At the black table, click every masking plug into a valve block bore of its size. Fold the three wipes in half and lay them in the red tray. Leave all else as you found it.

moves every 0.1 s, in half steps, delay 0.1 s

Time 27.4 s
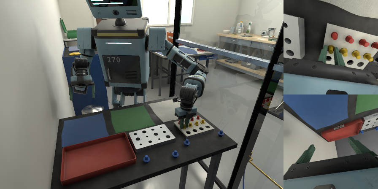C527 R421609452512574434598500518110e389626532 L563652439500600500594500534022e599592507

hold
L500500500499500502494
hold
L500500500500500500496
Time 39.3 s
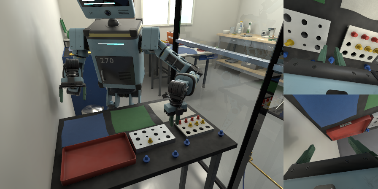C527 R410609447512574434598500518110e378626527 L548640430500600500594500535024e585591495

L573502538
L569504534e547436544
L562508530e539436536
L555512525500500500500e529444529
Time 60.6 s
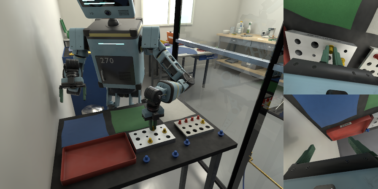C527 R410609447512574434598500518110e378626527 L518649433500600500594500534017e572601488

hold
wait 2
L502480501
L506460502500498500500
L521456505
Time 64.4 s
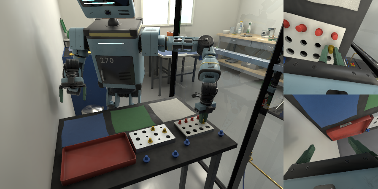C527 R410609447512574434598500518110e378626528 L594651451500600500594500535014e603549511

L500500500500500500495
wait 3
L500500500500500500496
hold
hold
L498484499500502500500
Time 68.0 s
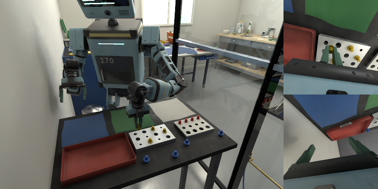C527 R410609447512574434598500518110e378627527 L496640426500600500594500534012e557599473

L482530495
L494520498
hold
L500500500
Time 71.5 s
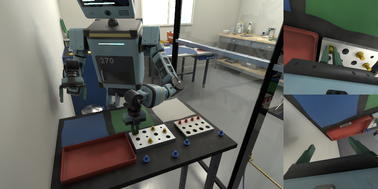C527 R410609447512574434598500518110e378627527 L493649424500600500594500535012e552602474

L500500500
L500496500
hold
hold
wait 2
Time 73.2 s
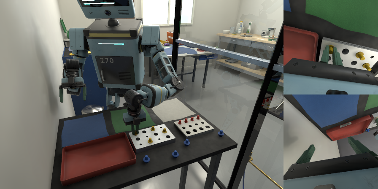C527 R410610447512574434598500518110e378627527 L493649424500600500594500535012e552602474

hold
hold
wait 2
L500480500
L503460502
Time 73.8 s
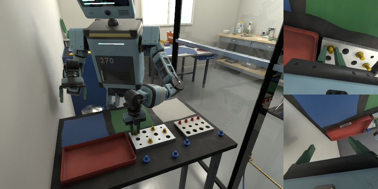C527 R410610447512574434598500518110e378627527 L493649424500600500594500535024e552602474

L520456506
L540468515e543478505
L559482520e564470512
L570494525e572472525
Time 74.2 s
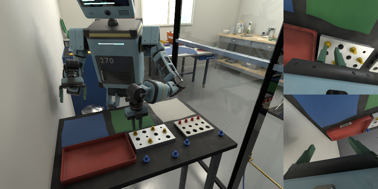C527 R410610447512574434598500518110e378627528 L497641426500600500594500535024e557599474

L577500528
L581500531
L584500530
L587500532
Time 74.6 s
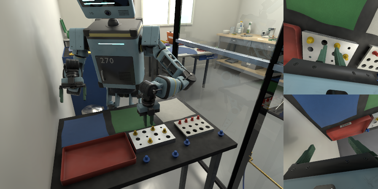C527 R410610447512574434598500518110e378627527 L513640432500600500594500535024e572594481

L587500532
L587500532
L585500531
L582500529
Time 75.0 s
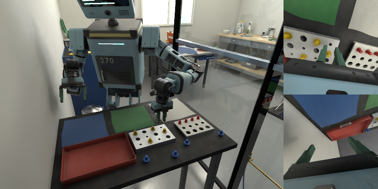C527 R410610447512574434598500518110e378627528 L532641439500600500594500535024e587586493

L579500527
L574500526
L567504526
L559510520
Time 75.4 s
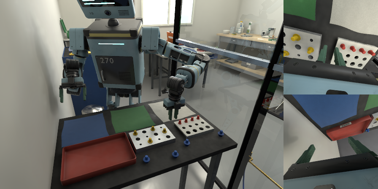C527 R410610447512574434598500518110e378627528 L549641445500600500594500535024e598572504

L543520515
L525530510
L511532505
L504530501
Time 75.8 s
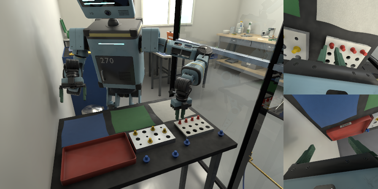C527 R410610447512574434598500518110e378627528 L559645449500600500594500535024e601564508

L500524500
L500520500
L500514500
L500510500
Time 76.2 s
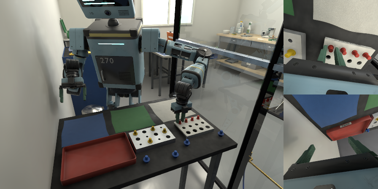C527 R410610447512574434598500518110e378627527 L559650449500600500594500535024e601567508

L500506500
hold
hold
L500500500500500500494
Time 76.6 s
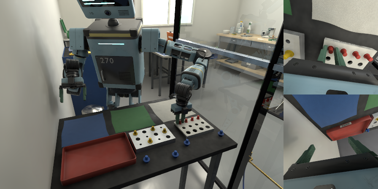C527 R410610447512574434598500518110e378627527 L559652449500600500594500535024e600568508

hold
L500500500500500500494
hold
L500500500500500500495
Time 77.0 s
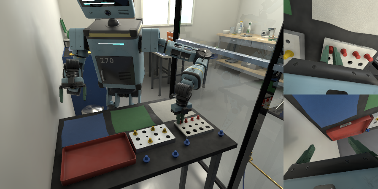C527 R410610447512574434598500518110e378627527 L559652449500600500594500535013e600568508

hold
hold
hold
L500480500498502499500
L498458499
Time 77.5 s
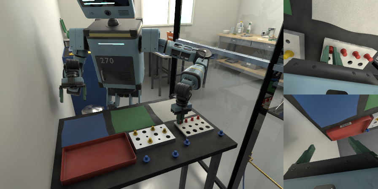C527 R410610447512574434598500518110e378627527 L559651449500600500594500535012e600568508

L493444493
L485444487
L466462468
L450484449
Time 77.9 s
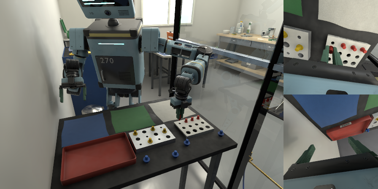C527 R410610447512574434598500518110e378627527 L557640447500600499594500534012e601564508

L438496439
L436498435
L433500435
L434500436500500500500
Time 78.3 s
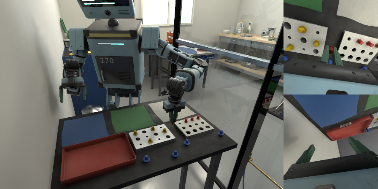C527 R410610447512574434598500518110e378627527 L544639434500600500594500534012e592580497

L437500436
L439502440
L445506446
L452510453
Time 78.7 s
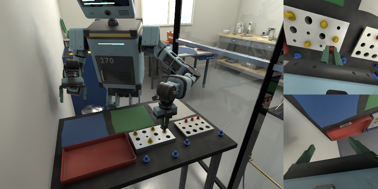C527 R410610447512574434598500518110e378627527 L530639420500600500594500534012e578590483

L466522468
L482532480
R500500500 L495524494
L498510499
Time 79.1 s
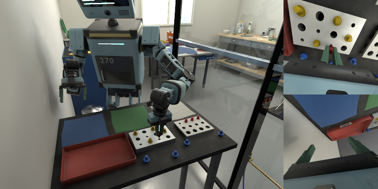C527 R410610447512574434598500518110e378627527 L524644414501600500594499534012e568593477

hold
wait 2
L503500499
L506502499502498501500
L506506499
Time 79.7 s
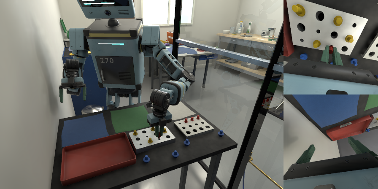C527 R410610447512574434598500518110e378627527 L524644413501600500594500534012e568593477

L503510499
L500510500
L500510500
L500508500
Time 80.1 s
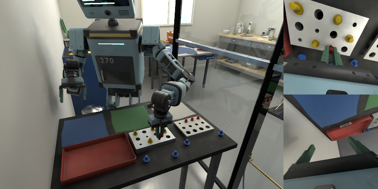C527 R410610447512574434598500518110e378627527 L525646413500600500594500535012e568594477

L500508500
L500508500
L500510500
L500512500
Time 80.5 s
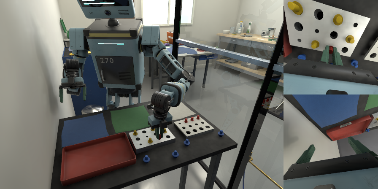C527 R410610447512574434598500518110e378627528 L525647413500600500594500535012e568594477

L500514500
L500516500
L500514500
L500516500
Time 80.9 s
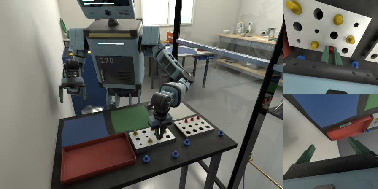C527 R410610447512574434598500518110e378627528 L525648413500600500594500535012e568595477

L500518500
L500522500
L500524500
L502526501
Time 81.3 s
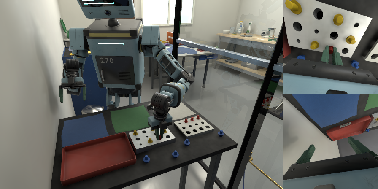C527 R410610447512574434598500518110e378627528 L525648413500600500594500535012e567595477

L502528501
L502530501
L500526500
L500528500
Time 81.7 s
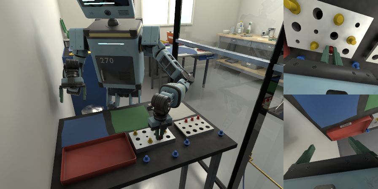C527 R410610447512574434598500518110e378627528 L525650413500600500594500535012e567595478

L500532500
L500534500
R501502496 L501504496
L501504498
hold
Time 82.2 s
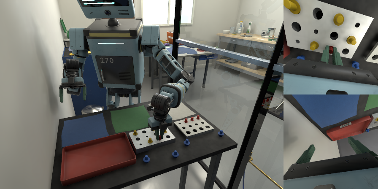C527 R410610448512574434598500518110e378627528 L525650413500600500594500535012e567595478

hold
hold
hold
R501502498 L500500500
L500496500
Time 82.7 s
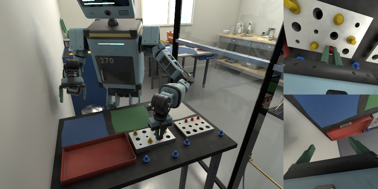C527 R410610447512574434598500518110e378627528 L525650413500600500594500535012e567595478

hold
hold
hold
hold
hold
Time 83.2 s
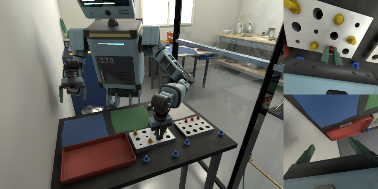C527 R410610447512574434598500518110e378627527 L525650413500600500594500535012e567595478

L500500500
hold
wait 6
L500500500500500500512
hold
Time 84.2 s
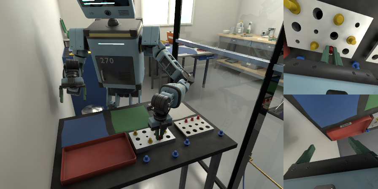C527 R410610447512574434598500518110e378627528 L525650413500600500594500535012e567595478

hold
hold
hold
hold
L502480501
